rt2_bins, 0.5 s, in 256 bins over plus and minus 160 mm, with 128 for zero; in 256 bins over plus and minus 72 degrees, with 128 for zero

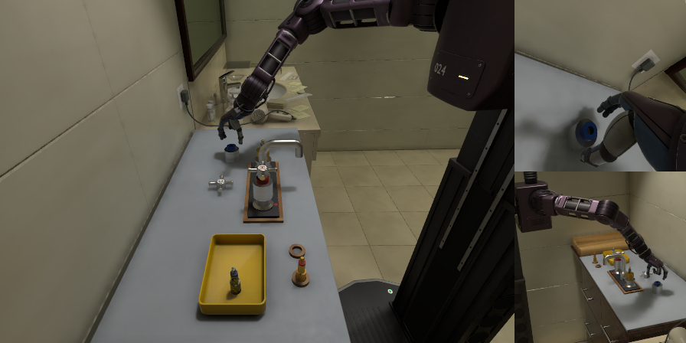R 535 -366 914, -1 0 -100, 75 -66 -1, 62, tips 12 2 104, 20 77 105, 5 77 105, -8 33 56, -18 33 50. Base. Camera 504 477 1321, -5 -84 -54, -100 8 -3

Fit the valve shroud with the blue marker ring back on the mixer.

0 129 126 125 127 128 130 58 128 128 128 128 128 128 128 128 128 128 128 128 128 128 128 128 128 128
